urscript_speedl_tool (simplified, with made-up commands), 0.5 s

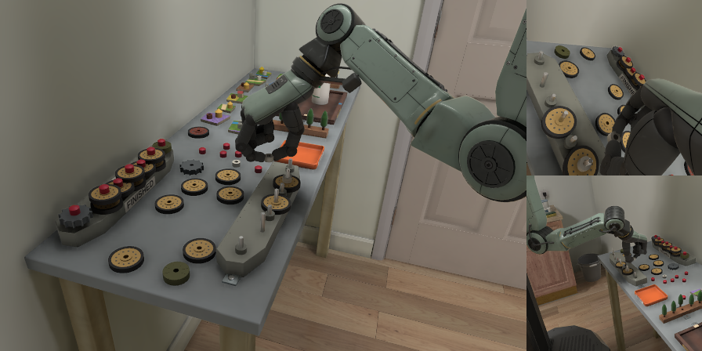R 20 383 708, 0 100 1, -98 0 -20, 4, tips 22 39 128, 24 71 130, 8 54 76, -14 52 67. Base. Camera 1198, 2 51 86, 100 -3 0

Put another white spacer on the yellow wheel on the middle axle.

speedl(in_tool([0.141, 0.005, 0.011, 0.00, -0.01, -0.09]), a=5)
rq_move(255)
set_thumb([0.000, 0.000, 0.000])
set_index([0.000, 0.000, 0.000])
set_middle([0.000, 0.000, 0.000])
set_ring([0.000, 0.000, 0.000])
set_base([0.000, 0.000, 0.000])
